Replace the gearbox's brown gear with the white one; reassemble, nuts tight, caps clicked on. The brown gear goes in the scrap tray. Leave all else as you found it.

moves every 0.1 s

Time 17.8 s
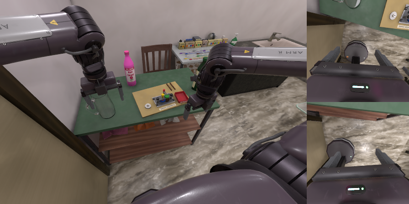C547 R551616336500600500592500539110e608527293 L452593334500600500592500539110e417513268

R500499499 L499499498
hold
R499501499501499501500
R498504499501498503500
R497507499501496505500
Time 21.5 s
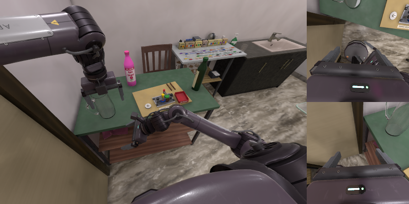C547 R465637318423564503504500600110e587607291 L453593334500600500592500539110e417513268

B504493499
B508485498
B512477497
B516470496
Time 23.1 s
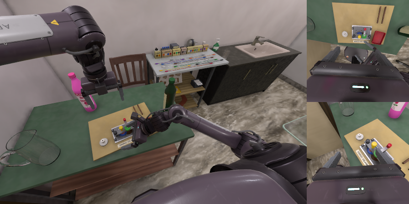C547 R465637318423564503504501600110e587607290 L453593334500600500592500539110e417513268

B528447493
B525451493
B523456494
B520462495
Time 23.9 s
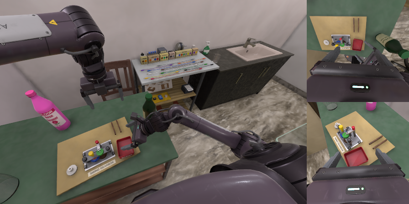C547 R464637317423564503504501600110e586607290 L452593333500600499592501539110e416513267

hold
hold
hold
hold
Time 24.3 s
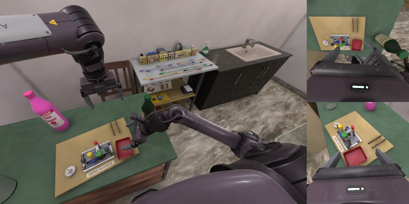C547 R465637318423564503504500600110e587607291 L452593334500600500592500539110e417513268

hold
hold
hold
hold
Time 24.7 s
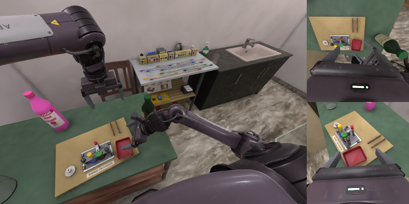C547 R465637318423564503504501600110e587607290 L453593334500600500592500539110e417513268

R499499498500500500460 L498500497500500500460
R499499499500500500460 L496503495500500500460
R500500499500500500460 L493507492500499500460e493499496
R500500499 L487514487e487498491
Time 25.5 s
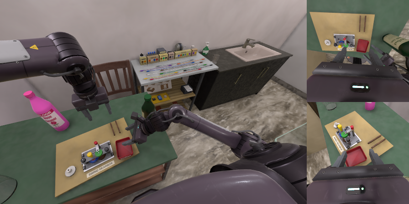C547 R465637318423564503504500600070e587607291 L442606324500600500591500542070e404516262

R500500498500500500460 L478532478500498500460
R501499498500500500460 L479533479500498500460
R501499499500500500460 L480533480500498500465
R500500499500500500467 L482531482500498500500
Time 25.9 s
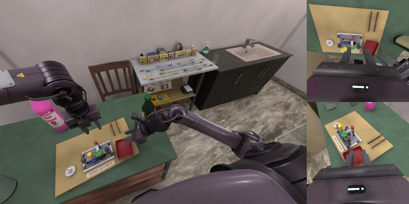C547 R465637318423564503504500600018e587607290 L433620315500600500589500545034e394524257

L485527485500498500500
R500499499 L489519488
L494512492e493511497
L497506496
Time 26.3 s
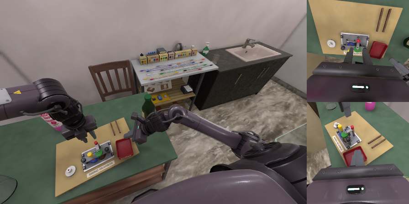C547 R465637318423564503504500600000e588607290 L428630311500600500589500546028e389529255

hold
hold
hold
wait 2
L500498498
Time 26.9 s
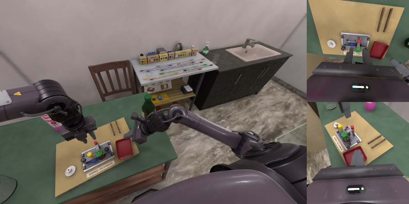C547 R465637318423564503504500600000e587607290 L427630311500600500589500546028e389530255

hold
hold
hold
R496503498 L499514503
R490507496 L497528507e500525511
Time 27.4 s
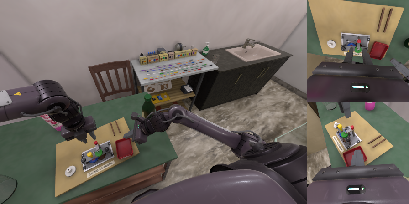C547 R464638318423564503504500600000e587607291 L427632311500600500589500546028e389531256

R482514494 L497530506e500527511
R475519492 L497523504
R473522490 L499515502
R473523490 L500509499
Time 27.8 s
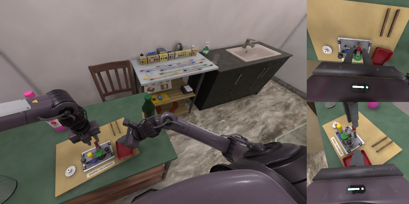C547 R454646315423564503504501600000e579613289 L426643313500600500589500546028e389540259

R476523493 L501503499
R479521495
R483518497
R486516498
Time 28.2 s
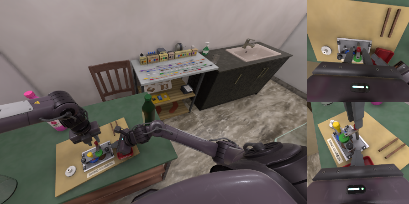C547 R445656313423564503504500600000e570617287 L426644313500600500589500546028e389540259

R490513498
R492510498501500500500
R496506499
R498507499
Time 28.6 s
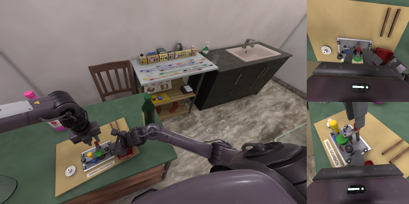C547 R440659313423563503504499600000e567619287 L426644314500600500589500546028e389540259

R499511499
R498515498
R501516499
hold
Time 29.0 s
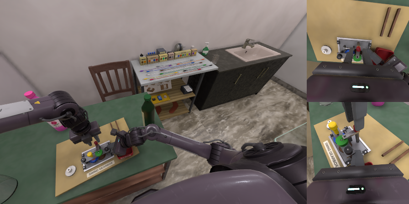C547 R438660314421561504504499600000e565619287 L426644314500600500589500546028e389541260

R502516498
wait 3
L499500500
L498500500
hold
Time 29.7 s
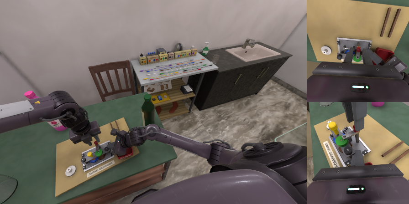C547 R438659314421561504504499600000e565619287 L426644314500600500589500546028e389541260

hold
hold
L500504501
L501509502e501509503
L500510501e499514502
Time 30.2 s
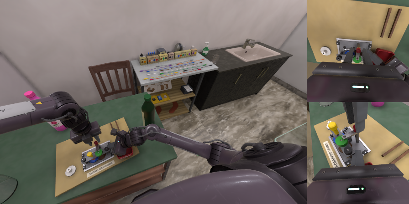C547 R438659314421561504504499600000e565619287 L426646315500600500589500546028e389542261

L499507500e498512500
L499503500
L500501499
L500500500500500500479
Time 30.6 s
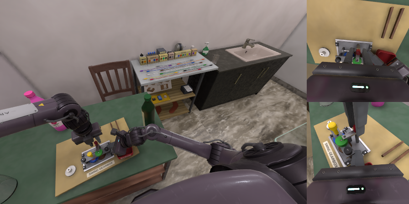C547 R438659314421561504504499600000e566619287 L426648315500600500589500546028e389545260

hold
hold
hold
hold
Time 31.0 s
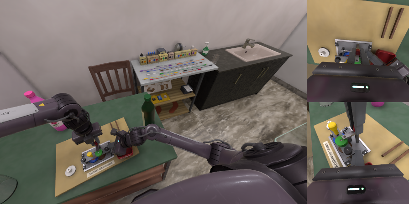C547 R438659314421561504504499600000e565619287 L426648315500600500589500546014e389545261

hold
L499499499
L499497499
L499495499
L499492499
L499490499
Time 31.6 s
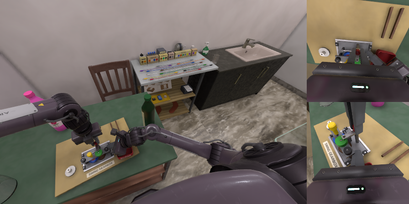C547 R438659314421561504504499600000e566619287 L426647314500600500589500546014e389545260

hold
hold
hold
L500500500
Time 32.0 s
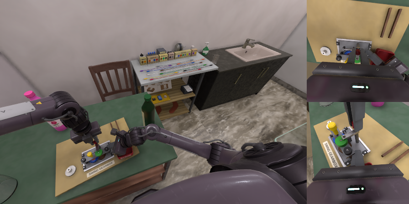C547 R438659314421561504504499600000e565619287 L426646315500600500589500546014e388544260

hold
hold
hold
L498494503
L495489508
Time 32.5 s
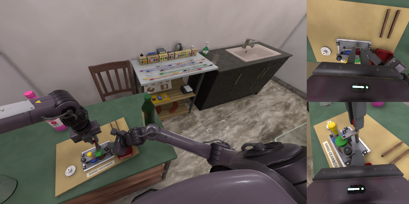C547 R438659314421561504504499600000e565619287 L426644316500600500589500546014e388544260

L491494514
L489504518
L490519516
L493531511e508515511
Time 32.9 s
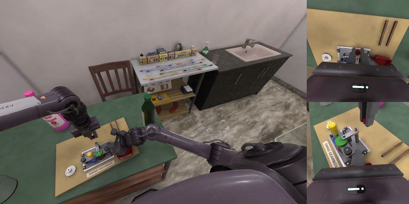C547 R438659314421561504504499600000e565619287 L422649322500600499589500546014e391545263

L496534506e508516510
L498530502e505515507
L500524499
L500518499
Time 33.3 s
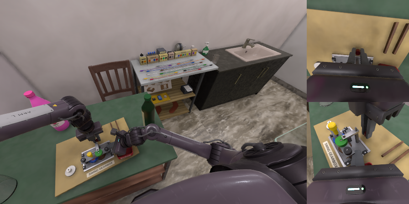C547 R438659314421561504504499600000e565619287 L421660323500600500589500546014e394552266

L500512500
L499508500
hold
hold
L500501499500500500514
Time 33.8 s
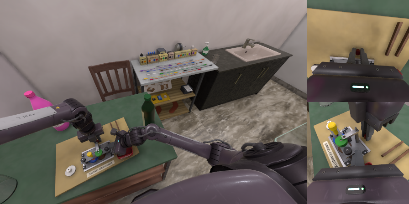C547 R438659314421561504504499600000e565619287 L421663324500600500589500546014e394554267

hold
hold
hold
hold
L501501500
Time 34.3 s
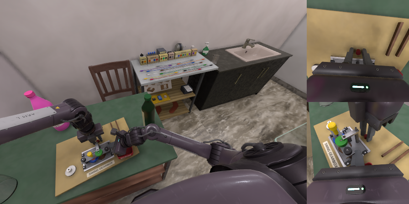C547 R438659314421561504504499600000e566619287 L421663324500600500589500546028e394554267

L502500499
L505493494
L507483487
L511469477
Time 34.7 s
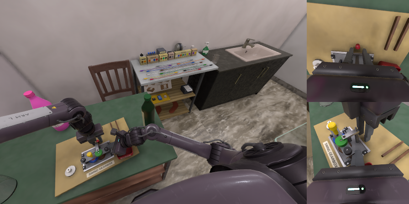C547 R438659314421561504504499600000e565619287 L423658319500600500589500546028e392552265

L515462471500499500500e486477483
L513466476
L508477484
L504491492
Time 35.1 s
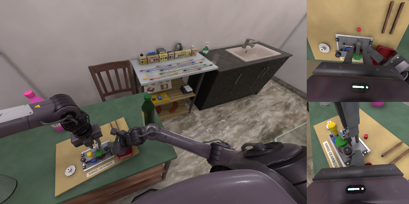C547 R438659314421561504504499600000e565619288 L428645311500600500588500547028e387544259

L501501497
L500504499
hold
hold
hold
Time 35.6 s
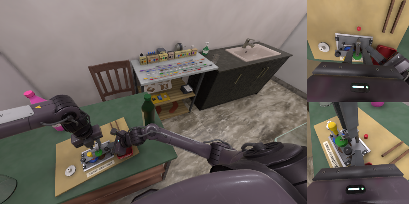C547 R438659314421561504504499600000e565619287 L429646310500600500588500547028e387544259

L499504500
L498508500
L499509500
L499507500
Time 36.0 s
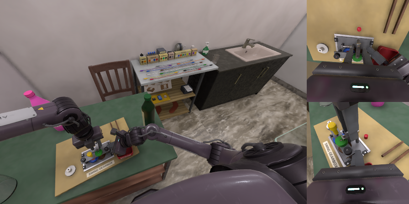C547 R438659314421561504504499600000e565619287 L428649310500600500588500547028e388546259

hold
hold
L500500500500500500479
hold
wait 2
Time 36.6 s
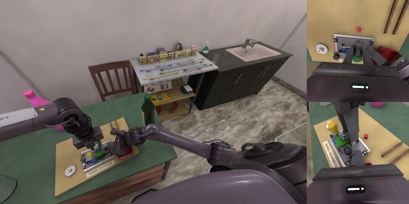C547 R438659314421561504504499600000e565619287 L428650310500600500588500547021e388546259

hold
hold
L499499499
L499492499
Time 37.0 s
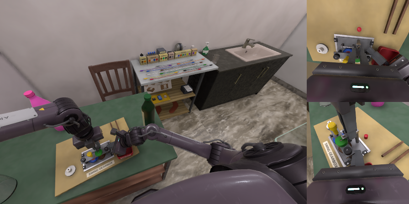C547 R438659314421561504504499600000e565619287 L428649310500600500588500547012e388546259

L499483500
L496477502
L491477504e498486495
L483492509e499494498
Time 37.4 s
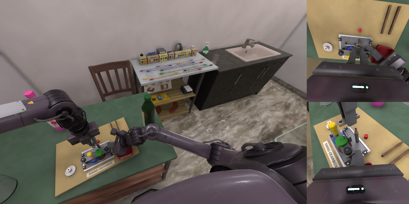C547 R438659314421561504504499600000e565619287 L426640312500600500588500547012e387542257

L476510514e500503501
L471527516e502512505
L470535517e504517508
L474535515501500500500e504519508
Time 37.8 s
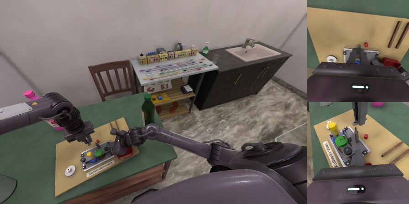C547 R438659314421561504504499600000e566619287 L413652319500600499588500547012e388546259

L481530511e505516508
L488524506
L494518503
L498512500
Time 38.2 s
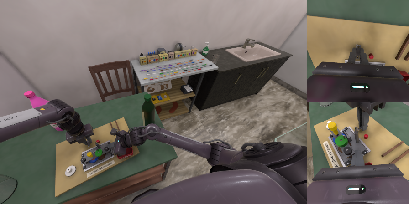C547 R438659314421561504504499600000e566619287 L409662322500600500588500547012e390552262

L500507500
L500504499
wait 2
L500502500500500500515
hold
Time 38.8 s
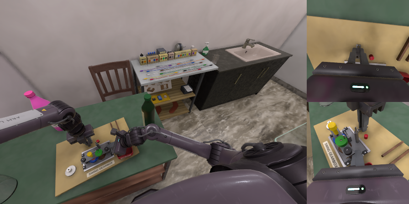C547 R438659314421561504504499600000e565619288 L409663322500600500588500547012e390553263

hold
hold
hold
hold
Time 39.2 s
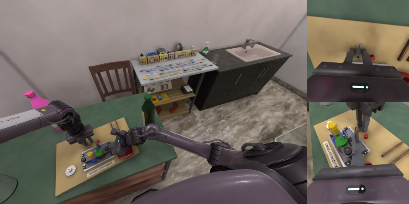C547 R438659315421561504504499600000e566619288 L408663322499600500588501547026e390553263

L505498498500500499508
L509490492
L512476481
L520464469
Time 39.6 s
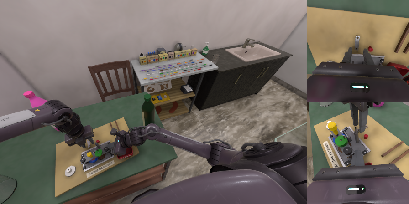C547 R438659314421561504504499600000e566619287 L413656315500600500588500547034e387550259

L525458463e485475476
L525459463
L521468470
L514484479
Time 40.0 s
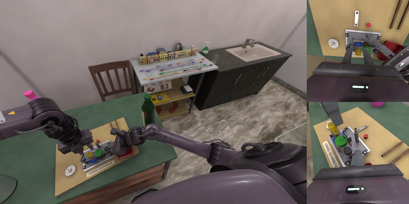C547 R438659314421561504504499600000e565619288 L423640302500600501588500547034e381541249

L507497488
L502504496
L500505499
hold
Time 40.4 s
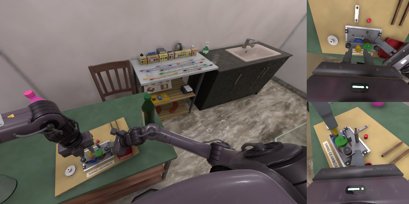C547 R438659314421561504504499600000e565619287 L424641300500600500588500547034e381542248

L500501500
hold
hold
L500506500
L501512500
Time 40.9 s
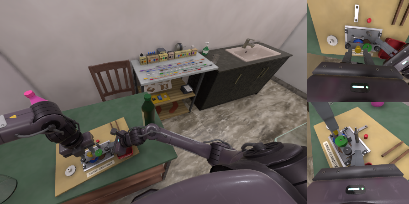C547 R438659314421561504504499600000e565619288 L424643300500600500588500547034e381542249

L500513500
L500510500
L500506500
hold
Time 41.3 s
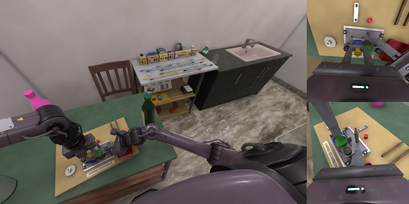C547 R438659314421561504504499600000e565619287 L424647300500600500588500547034e381545250

hold
L500500499500500500476
hold
hold
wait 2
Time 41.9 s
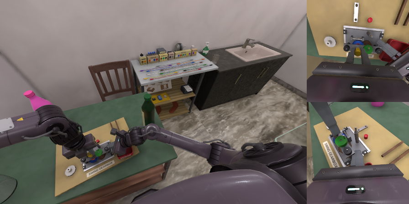C547 R438659314421561504504499600000e565619287 L425647300500600500588500547019e381545250

hold
L499499500
L499497500
L499495500
L500493500
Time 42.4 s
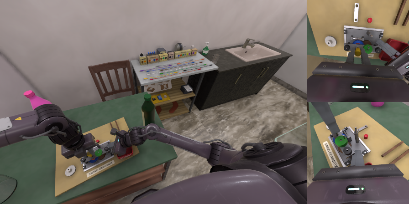C547 R438659314421561504504499600000e565619287 L424646300500600500588500547019e381544250

L500494500
hold
hold
hold
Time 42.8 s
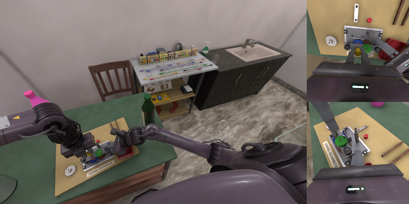C547 R438659314421561504504499600000e565619288 L424644300500600500588500547019e381544249

R507511496 L499494499e501494500
R512506496 L499489500500501500500
R522495496499499496500 L495492503500507500500
R534484499500498497500 L489500508500515500500
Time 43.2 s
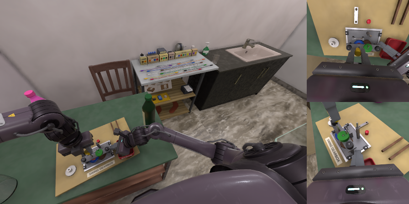C547 R446657313423564502503500600000e570618287 L423642301501600500592500540019e382541248

R544475495500494499500 L479513516500524500500
R553477492500491499540 L470525522500531501500
R558481490500488500500 L467530524501534501500e508507515
R559486489499485500500 L468529523501534500500e509507516
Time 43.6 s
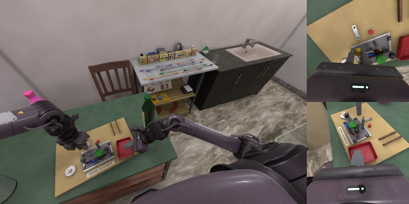C547 R468648309424564491488499599000e588608287 L410653310500600499600500494019e383543252

R560490488499485500500 L477524516501528500500e507512513
R560492488500485500500 L486518510501519500500e504514508
R557494488500486500500 L494512503501510501500e502512504
R550496490500488500500 L499507500
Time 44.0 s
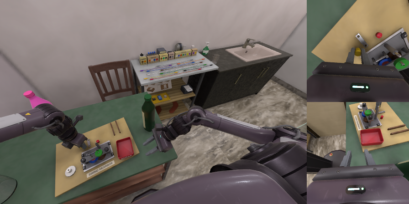C547 R493645304428564476468500595040e606591286 L404660314500600500595500470019e385548255

R536498493500492500500 L500503499
R522500495500495500500
R510500497
hold
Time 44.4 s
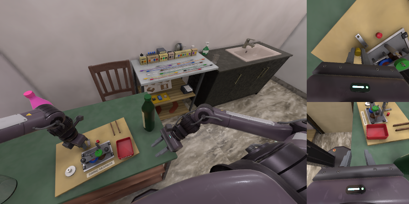C547 R501645303429564471462500592040e612580285 L404661314500600500595500470019e385549255

hold
hold
L500500499500500500515
hold
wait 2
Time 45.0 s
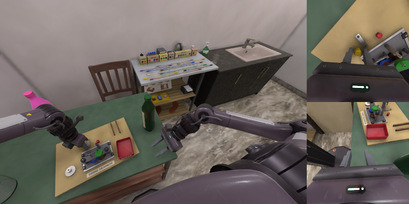C547 R501645303429564471462500592040e612580285 L404661314500600500595500470034e385549255

hold
hold
L500495499
L500487499
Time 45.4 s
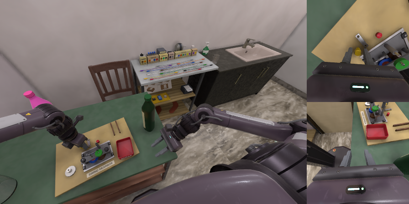C547 R501645303429564471462500592040e612580285 L404659314500600500595500470034e385549255

L502476498500502500512
L507465496500507500500
R501499498 L516465493500513500500
L526475489500521500500e503483500
